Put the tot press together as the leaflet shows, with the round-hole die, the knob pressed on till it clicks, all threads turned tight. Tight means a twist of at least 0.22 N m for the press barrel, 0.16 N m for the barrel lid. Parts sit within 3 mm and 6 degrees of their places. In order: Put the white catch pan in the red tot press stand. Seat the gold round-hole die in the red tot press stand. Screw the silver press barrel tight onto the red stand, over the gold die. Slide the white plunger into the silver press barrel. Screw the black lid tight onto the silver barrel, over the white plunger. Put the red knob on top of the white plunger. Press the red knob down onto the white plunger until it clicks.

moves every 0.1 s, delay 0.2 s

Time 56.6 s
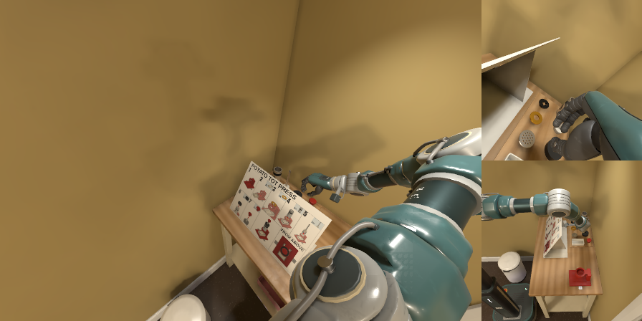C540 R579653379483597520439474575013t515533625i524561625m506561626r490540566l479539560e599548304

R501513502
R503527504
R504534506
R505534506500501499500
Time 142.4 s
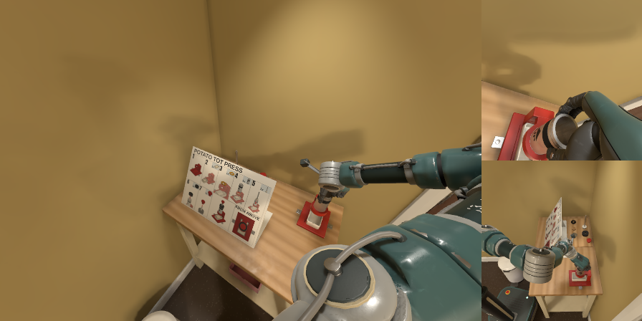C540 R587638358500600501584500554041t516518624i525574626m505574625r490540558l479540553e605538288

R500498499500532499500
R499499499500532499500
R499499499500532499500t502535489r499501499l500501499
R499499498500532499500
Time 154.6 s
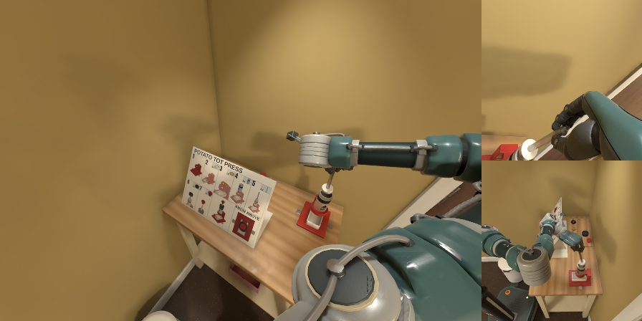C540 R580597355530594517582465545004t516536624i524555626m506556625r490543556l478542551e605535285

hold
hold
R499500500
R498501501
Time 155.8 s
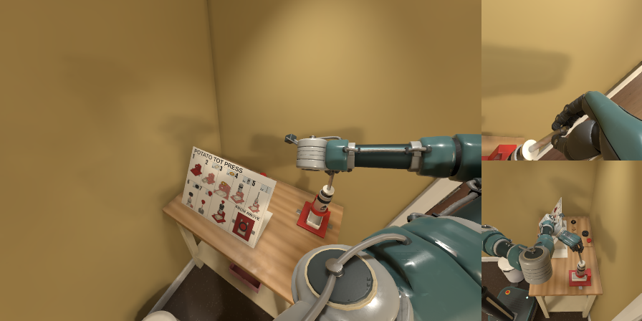C540 R580598354534592518581462544004t515536624i524555626m506555625r490543556l478542551e605536287

R499505498
R497503497
R494501496
R494500497
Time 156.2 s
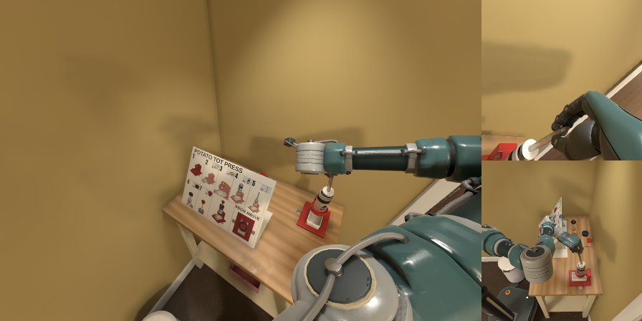C540 R579600354534592518581462544004t515536624i524554626m506555625r490543556l478542551e604536288

R497500498499500502500
R503499501497500506500
R509498504495500509500
R513499506495500510500
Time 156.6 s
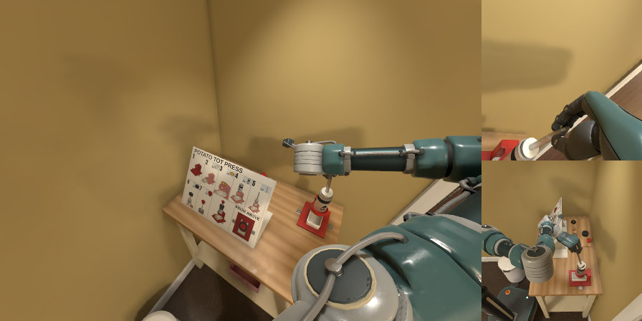C540 R579601353531594516582465545004t515536624i524554626m506555625r490543556l478542551e605536287

R513500507494500510500
R513501507494500509500
R511502506496500508500
R508504504498500505500
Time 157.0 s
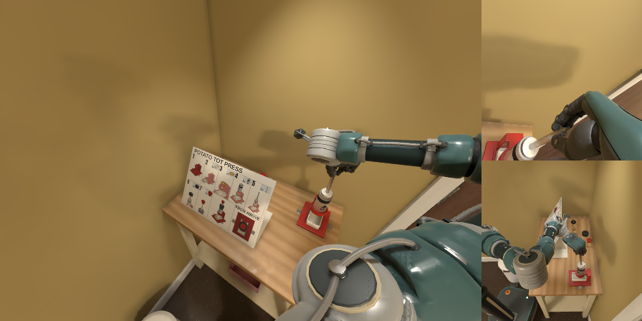C540 R583601356518598509586480547004t515536624i524554626m506555625r490543556l478542551e606535282

R504504502
hold
hold
hold
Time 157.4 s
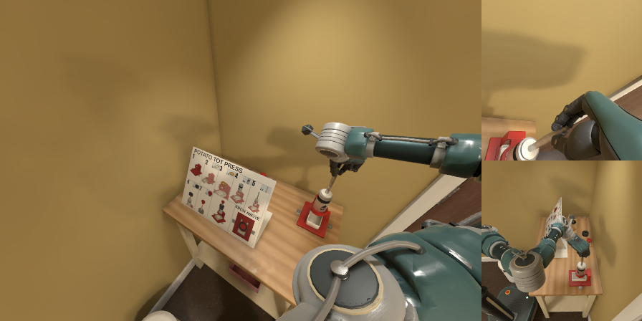C540 R586602358512599506587487548004t515536624i524554626m506555625r490543556l478542551e607535279

R499512499499500501500e501506503
R499523499499500502500
R499531499499500502500
R499533499499500502500
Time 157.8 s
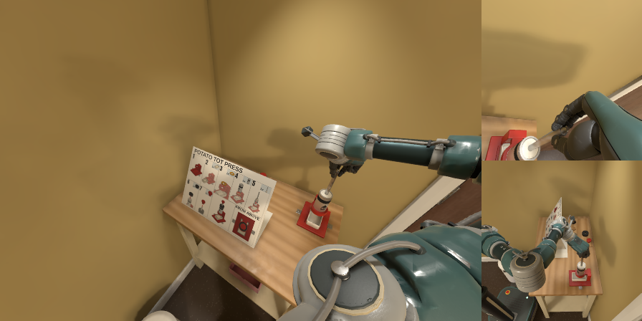C540 R586605358511599505587488548004t515536624i524554626m506555625r490543556l478542551e607535279

R499533499
R499532499500500501500
R499527499
R499520499
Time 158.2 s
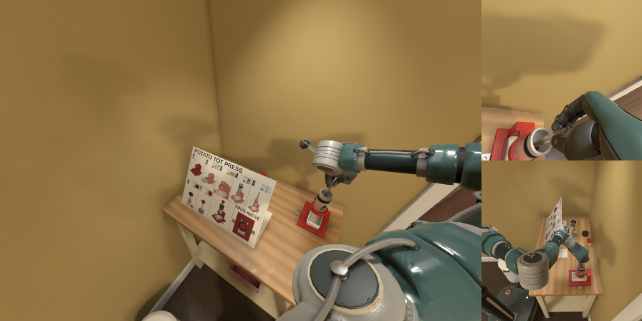C540 R586618357509600504587490548004t515536624i524554626m506555625r490543556l478542551e607538283

R499510499t503514495i497492496
R499503499
hold
hold
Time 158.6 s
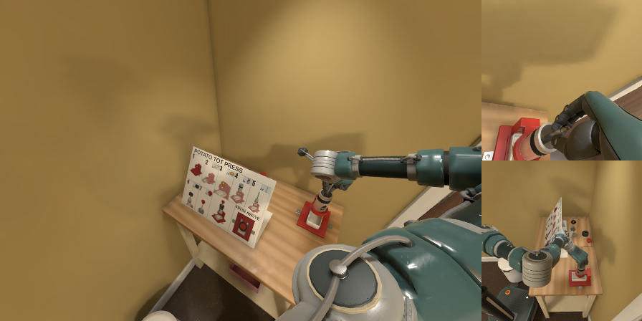C540 R586625358508600505587490548003t515536624i524554625m506555625r490543556l478542551e606539286

R499500500
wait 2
R499500499
R499499499
hold
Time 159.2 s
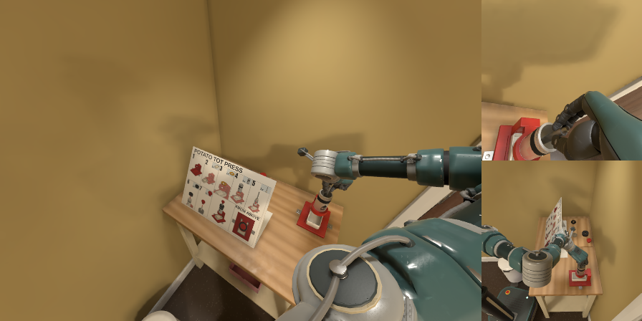C540 R586625358508600505587491548004t515536624i523555625m506555625r490543556l478542551e606539286

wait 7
R499501499t501507498i499495498m500496498
R499503499t500501500i500499500m500499500
Rt500499500i500501500m500501500
R499502499t500498500i500502500m500502500
R499497499t500498500i500502500m500502500
R499489499t500498500i500503500m500503500
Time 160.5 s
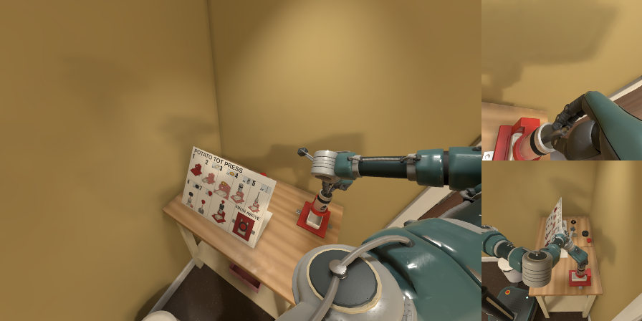C540 R586625358508600505587490548006t515535624i523556626m506556625r490543556l478542551e606539287

R499479499t500493500i500509500m500509500r500499502l500499501
R499476499t500488500i500514500m500514500r500498506l500498505
R499483499t500487500i500515500m500514500r500498504l500499504
Rr500497504l501499506
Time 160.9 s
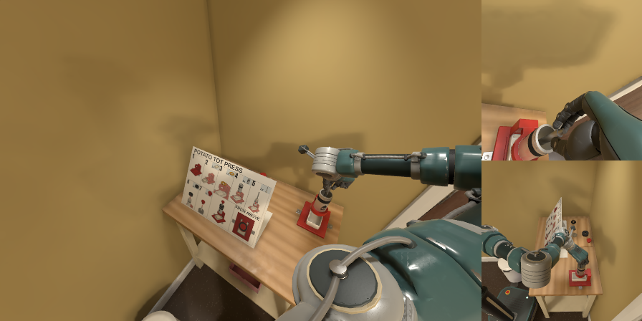C540 R586621357508600504587491548013t515532624i523560625m506560625r490543556l478541551e606538284

R499499500r500498504
Rl501499504
Rl500500502
Rr500500502l500500502
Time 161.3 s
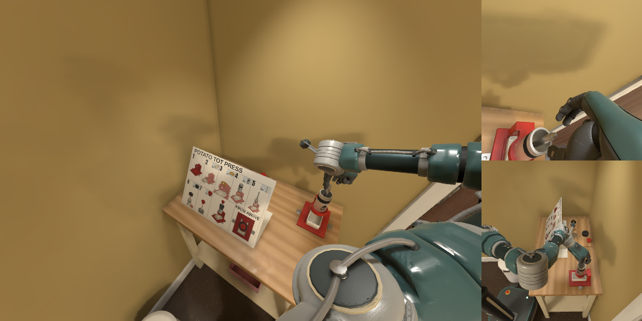C540 R586617357508600505587491548040t515519624i523574625m506574625r490539563l479539557e607537283

Rl500500501
Rr500501501
R499499500r500501501e501506498
Re501509497
Re501511496
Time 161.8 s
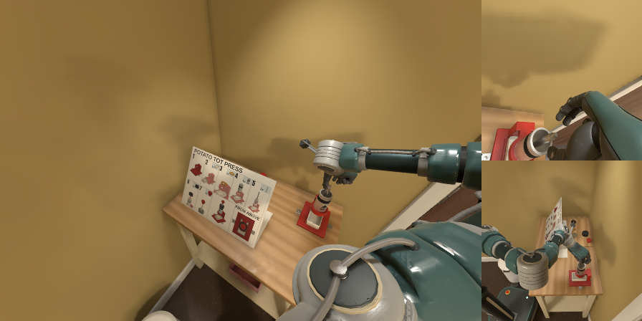C540 R586616357508600505587491548040t515519624i523575625m506574625r490540565l479539560e607537283

Re501511495
Re501513495
Re501515495
Re501515495
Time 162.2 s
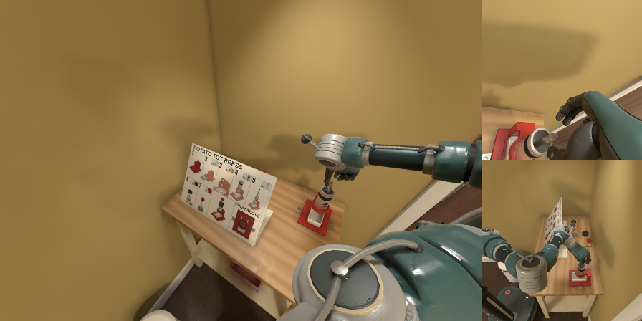C540 R586611357508600505587491548040t515519624i523575625m506574625r490540566l479539560e607536281

R499499500e500515495
Re500518495
Re501520495
Re501518496
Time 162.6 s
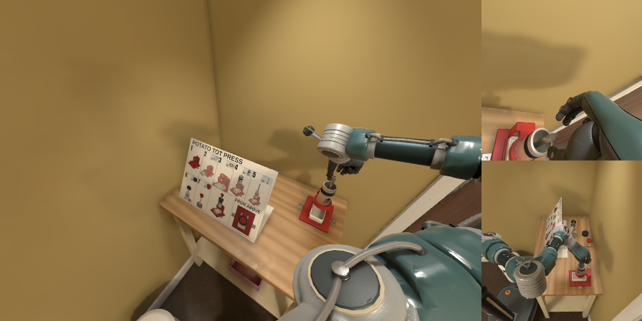C540 R586602357508600504587491548040t515519624i523575625m506574625r490540566l479539560e608535278

Re500516497
Re500517497
Re500518498
Re500516498
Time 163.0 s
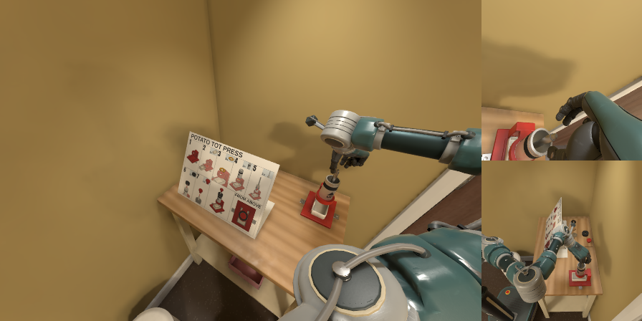C540 R586594357508600504587491548040t515519624i523575625m506574625r490540566l479539560e608534276

R499500500e499515499
R499500500500500499500e499517499
Re499520499
Re500520499
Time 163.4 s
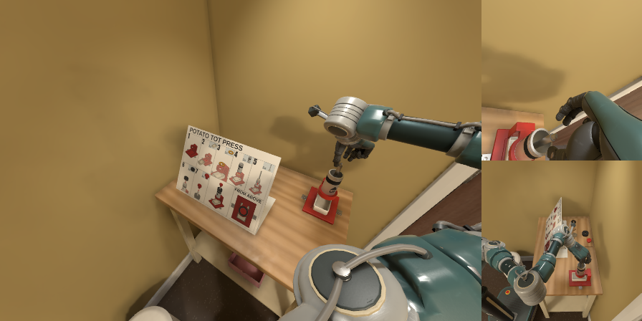C540 R586587358508600505587491548040t515519624i523575625m506574625r490540566l479539560e608533275

Re500515500
R499500500e500510500
Re500507501
R499501499
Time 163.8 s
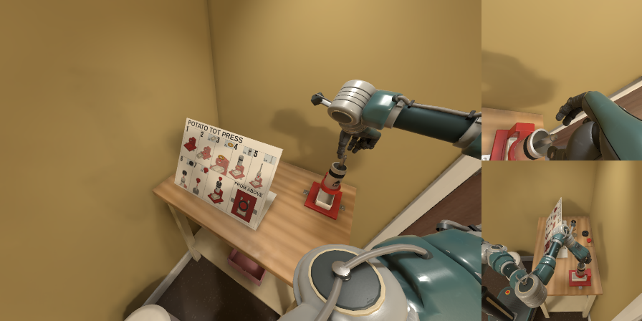C540 R586579358508600505587491548040t515519624i523575625m506574625r490540566l479539560e608532275

hold
hold
hold
R497486499506493498500t500495500i500505500m500505500
R493473501511485496500t500490500i500511500m500511500
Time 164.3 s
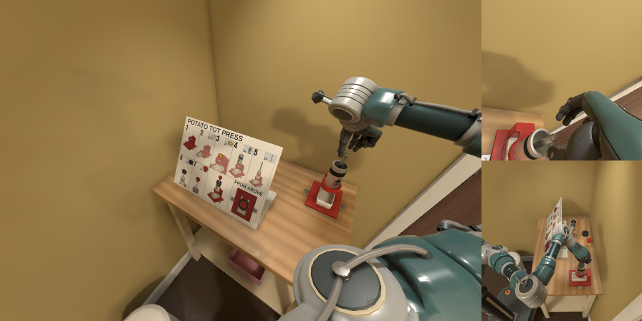C540 R586579357508600504587491548040t515519624i523575625m506574625r490540566l479539560e608533275

R480471509514481495500t500485500i500515500m500516500
R466480521515480495500t500484500i500515500m500516500
R456490531513482495500
R453497533511485496500m500505500
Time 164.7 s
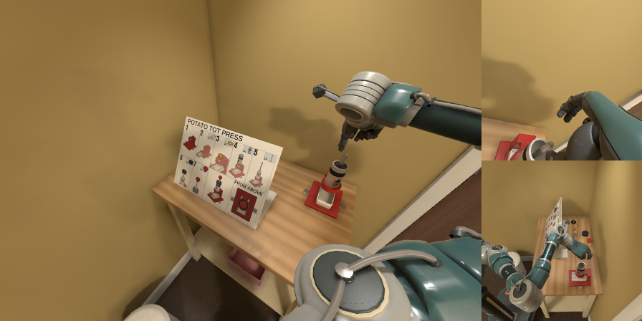C540 R581569361511597522575477562064t515508625i523587626m506587625r490540566l479539560e609533271

R452501533510486497500
R453502532509485497500
R454503533508484496500
R455505534507483495500
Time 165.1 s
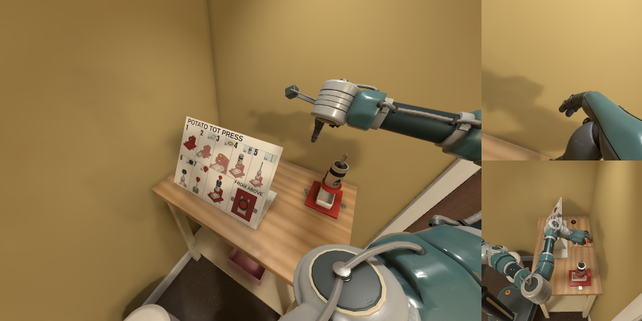C540 R562568375510591539558462573080t515499624i523594626m506594625r490540566l479539560e606537286

R456508535505482495500
R458510535503481494500
R459512535502479494500
R460514536501478493500
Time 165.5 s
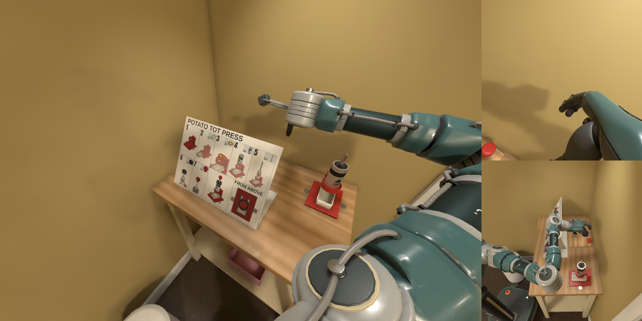C540 R546570389507587548538453580080t515499624i523594626m506594625r490540566l479539560e602542298

R462518537500478493500
R464521537498478494500
R468525537496479495500
R473529537494479496500
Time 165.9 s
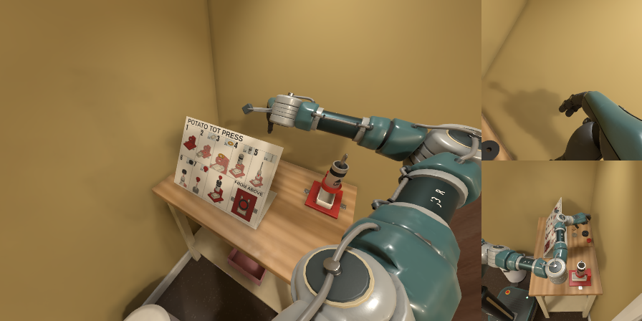C540 R527577407499587549503451587080t515499624i523594626m506594625r490540566l479539560e593553313

R479536534492481497500
R485542530491483497500
R490548522492485498500
R494551514493487499500
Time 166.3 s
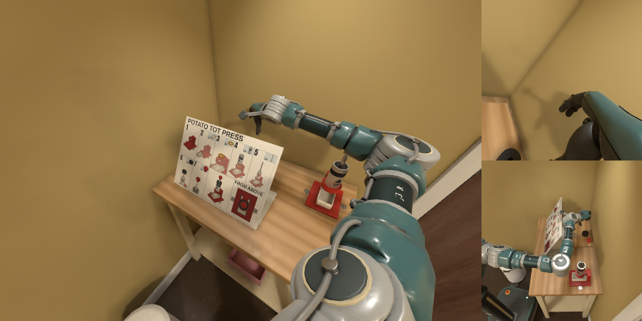C540 R516591422492592538475461589080t515499624i523594626m506594625r490540566l479539560e583564323

R499550506494490499500
R500544502495492499500
R501536499496494499500
R501527498497496499500
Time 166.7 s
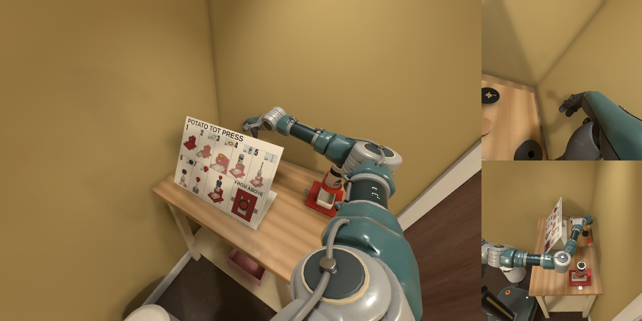C540 R513610427488595528460470587080t515499624i523594626m506594625r490540566l479539560e578569325

R500514498499498500500
R500504498500499500500
hold
hold
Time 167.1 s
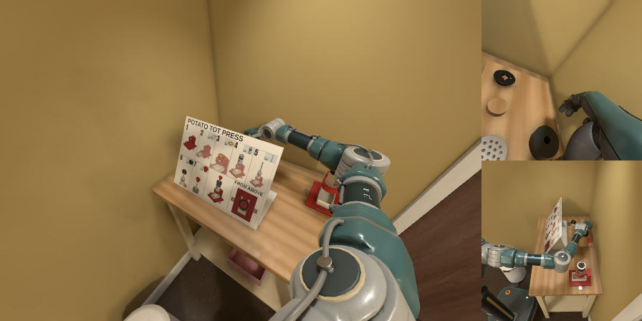C540 R513622427487597523454474585080t515499624i523594626m506594625r490540566l479539560e576573326

hold
hold
hold
R500498498
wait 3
R498508504492500495500t500505500i500496500m500495500
R497517509485501491500
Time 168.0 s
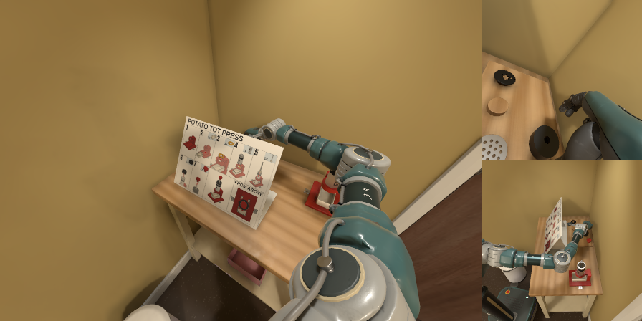C540 R513622427487597523453474585080t515499624i523594626m506594625r490540566l479539560e576573326

R494522509484500491500i500496500m500495500
R497521506488500493500t500505500i500496500m500495500
R499517501493500496500t500505500i500496500m500495500
R500512498498500498500i500495500m500495500
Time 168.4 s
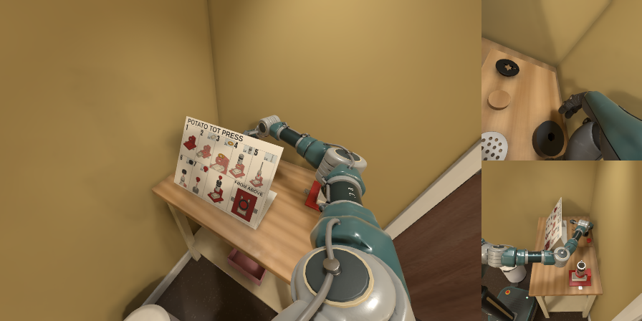C540 R513628429496600506452493587072t515503624i523590625m506590625r490540566l479539560e564578332

R501506498t500504500i500495500m500495500
Rt500504500i500495500m500495500
Rt500504500i500495500m500495500
Rt500504500i500495500m500495500
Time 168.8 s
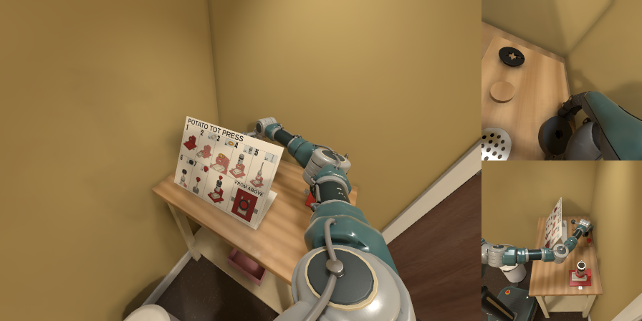C540 R513634430500600500452500588060t515509624i523584625m506583625r490540566l479539560e559580334

Rt500499500i500495500m500498500
Rt500501500i500499500
Rt501509500i500497500m500496499r500500499l500500499
Rt501519498i500494499m500492498r500500497l501500497
Rt502523497i499491499m500490498
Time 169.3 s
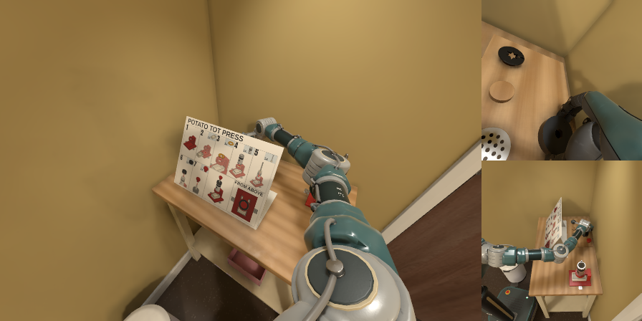C540 R513634430500600500452500588055t515510624i524580626m506579626r490540566l479539560e559580334

Rt501521497r500500497
R500497497t501521497i499488499m500488498r500500497l501500497
R502483495501499500500m500488497
R506468490502497501500r500500497
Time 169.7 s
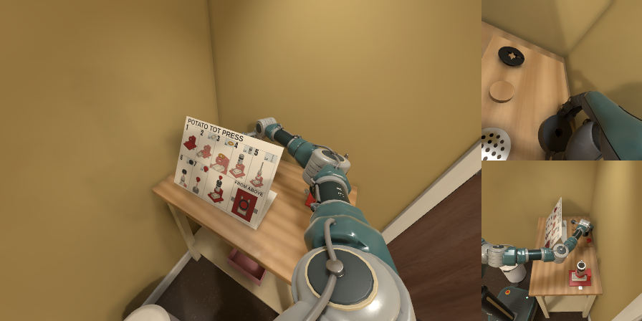C540 R513634430500600500452500588051t515513624i524580626m506579625r490540562l479539556e559580334

R515459479504496502500r500500497l500500498
R522459468505494502500
R526460463505494502500
R525460462504494503500r499501498l500501498
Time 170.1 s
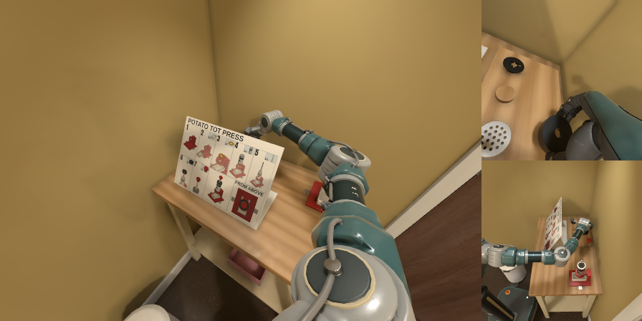C540 R517622424498600504448496585051t515512624i524579626m506578625r491540559l479539554e568575331

R525461462504493503500
R526462462504493502500e536458465
R528463462504493502500e531461462
R529463462504494503500r500502499l500501499e528464458
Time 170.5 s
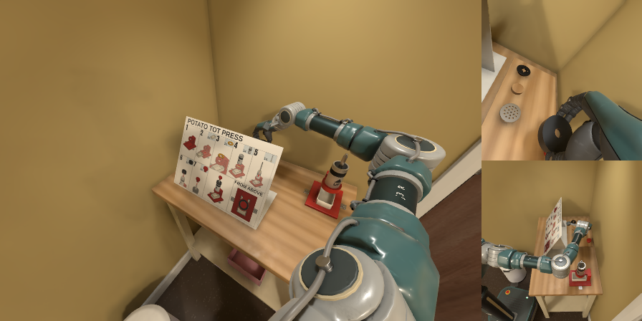C540 R527605410495599512440488579051t515512624i524579626m506578625r490541557l479540552e588559318

R531463463504494503500e524470458
R532465463504493502500
R533467463503493502500
R534468463503493502500
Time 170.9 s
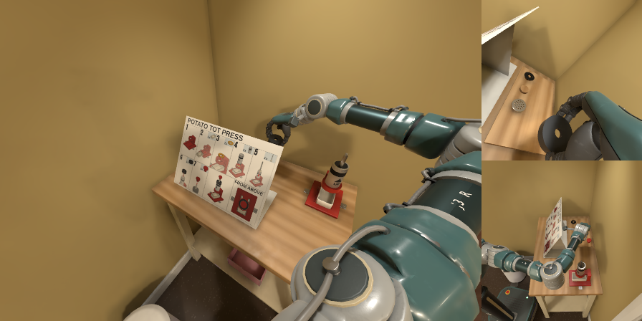C540 R541588393490598518433480571051t515512624i524579626m506578625r490542556l478541551e602541296

R536469464503493502500
R538471465503492502500
R540474465502492502500
R542478466502492503500
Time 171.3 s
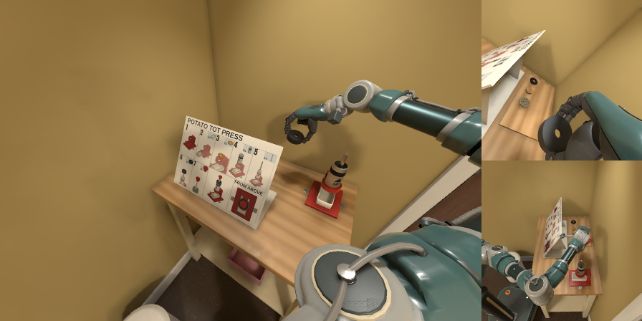C540 R556576378486596522426475563051t515512624i524579626m506578625r490542556l478541551e609541277

R545485468501493504500
R548493471501493504500
R546503476500493504500
R540511482499494504500
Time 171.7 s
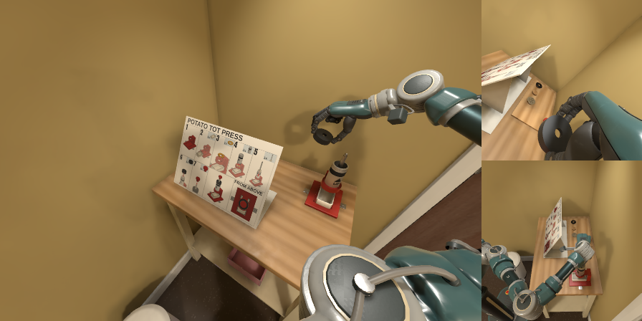C540 R574569364478595523422469554051t515512624i524579626m506578625r490542556l478541551e613548264

R526518490499495504500
R512520496499496503500
R502514499
Re500500503
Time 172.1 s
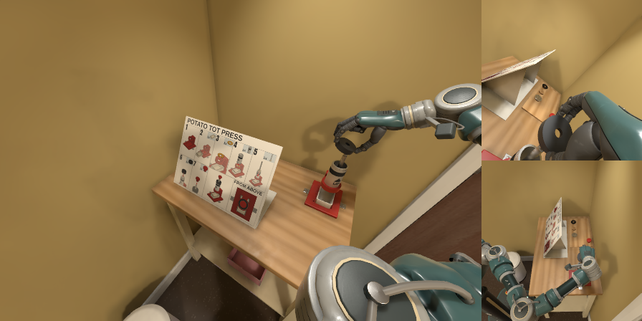C540 R585575359472593521420465549051t515512624i524579626m506578625r490542556l478541551e613554261

R498500500500500500500
hold
R499500500
R500500497
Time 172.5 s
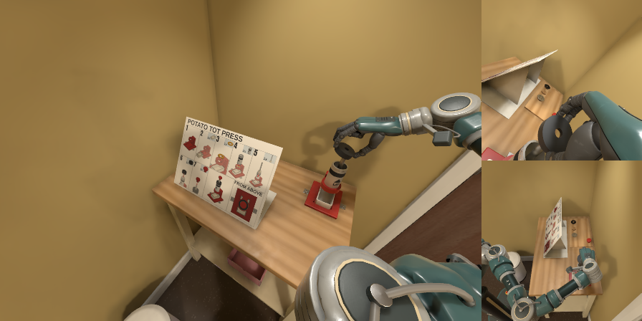C540 R586578359471593520420464548051t515512624i524579626m506578625r490542556l478541551e613557261

R500500494501501500500e501510496
R500502495e500513497
R499503498501500500500e500511502
R498505500
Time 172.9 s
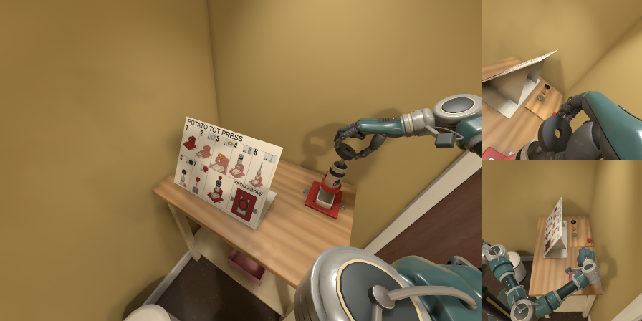C540 R586578357471593522420464548051t515512624i524579626m506578625r490542556l478541551e613559260

R498506500t502522497i498489498m500490498r500501500l500501500
R500506499
R502505498
R502505498
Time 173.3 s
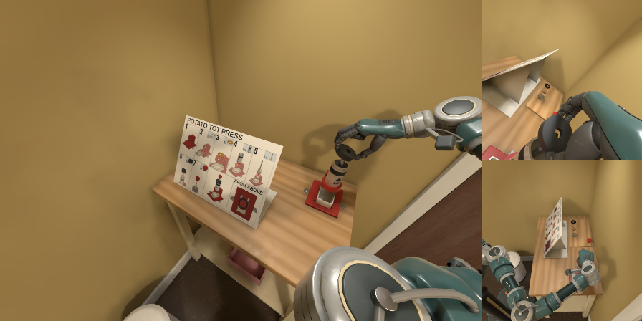C540 R587580357470593522420463548051t515512625i524579626m506578625r490543556l478542551e613560259

R501506499
R500506500499500499500
R498505500498500497500
R496504501495500491500
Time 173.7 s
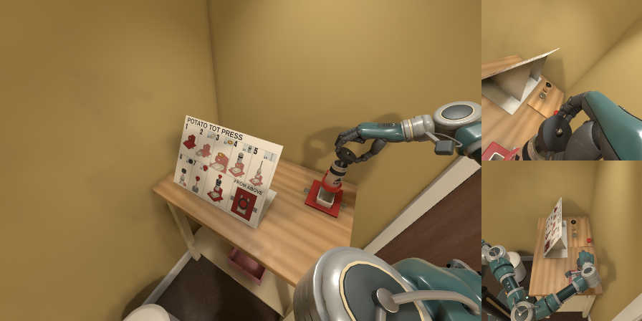C540 R588582357470593521420464548051t515512625i524579626m506578625r490543556l478542551e613561259

R495504502492500487500
R495502502494500490500
hold
hold
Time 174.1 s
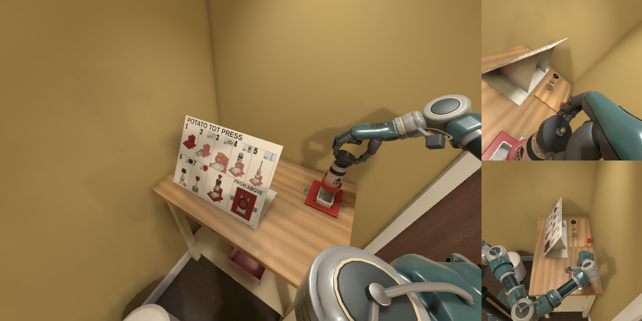C540 R587584357484598513416479550051t515512625i524579626m506578625r490543556l478542551e613554262

R499500499
R499501499
R500506501499500500500
R501511502498500501500
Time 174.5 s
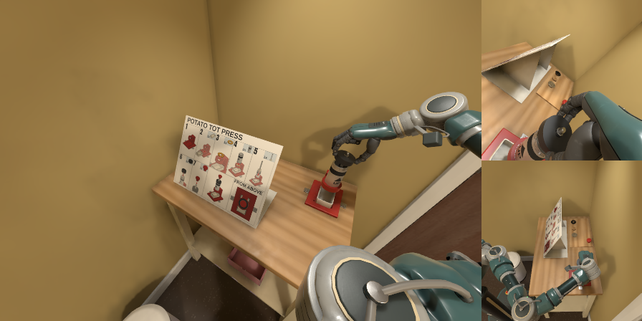C540 R587584357484598513416480550051t515512625i524579626m506578625r490543556l478542551e613554262

R501511501
R500508500
R499505499
R498503500
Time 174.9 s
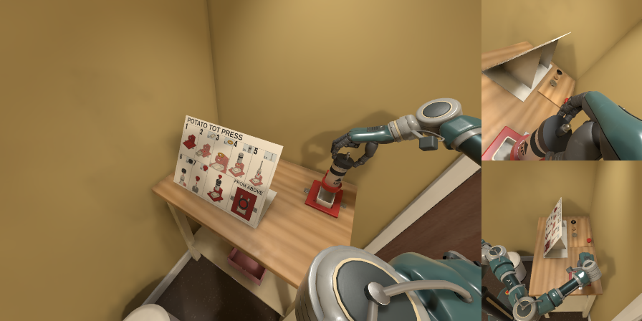C540 R588588358483598511416480551051t515512625i524579626m506578625r490543556l478542551e613556262

R496501501
R495500502
R494500502499500499500
R494500502499500498500
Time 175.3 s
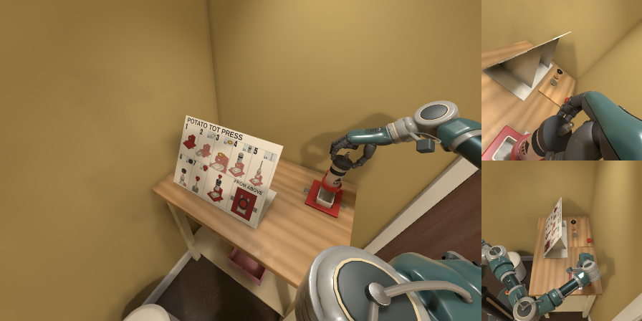C540 R587589358483598511416480551051t515512625i524579625m506578625r490543556l478542551e613556263

R493501503498500496500
R493502503496500493500
R494502502494500491500
R495503502494500491500t500523496i499491498m500492498
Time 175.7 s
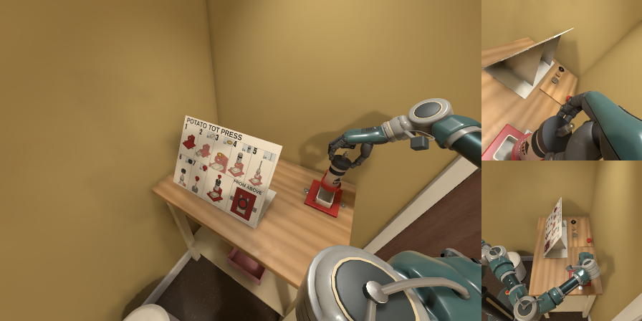C540 R586590359487599509416485552051t515511625i523578625m506577625r490543556l478542551e613554264

R497503501496500493500
R499503499
R499503499499499499500
hold
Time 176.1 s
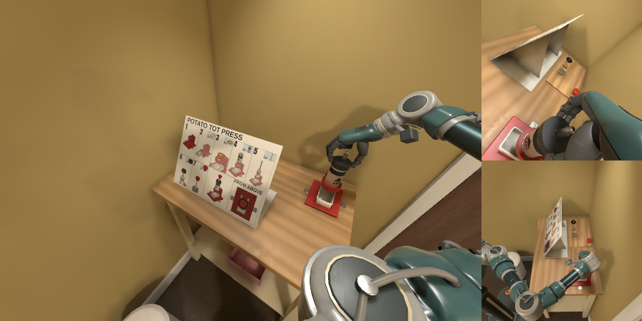C540 R586590359499600502415498552051t515511624i523577625m506576625r490543556l478542551e612549267

hold
R499501499500512500500
R500500499500525500500
R500500498500538499500
